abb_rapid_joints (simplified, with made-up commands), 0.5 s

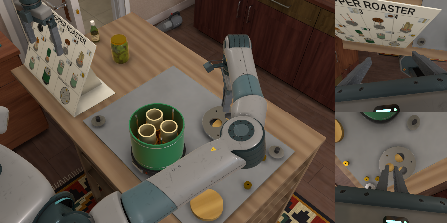R joints 107 34 -102 68 -76 93 -92, 731 -292 173, -1 1 -100, 82 58 -1, 15. L joints -28 136 37 101 128 -83 34, 543 359 298, 0 0 -100, 0 -100 0, 128. Torso joints 653. Base. Camera -57 -558 1056, 56 36 -75, 54 -84 -1
T_ROB_R: MoveAbsJ [106.7,33.7,-102.3,67.9,-75.5,92.8,-92.4], v10, fine, tool0;
T_ROB_R: g_MoveTo 14.8;
T_ROB_L: MoveAbsJ [-28.1,135.6,36.8,100.9,128.4,-82.6,34.0], v10, fine, tool0;
T_ROB_L: g_MoveTo 128.0;
Set_torso [652.9];
Set_base [0.0,0.0,0.0];

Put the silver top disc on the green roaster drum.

T_ROB_R: MoveAbsJ [97.7,28.0,-105.6,52.9,-77.6,84.7,-96.4], v300, fine, tool0;
T_ROB_L: MoveAbsJ [-28.0,135.5,36.8,101.1,128.4,-82.6,34.0], v10, fine, tool0;
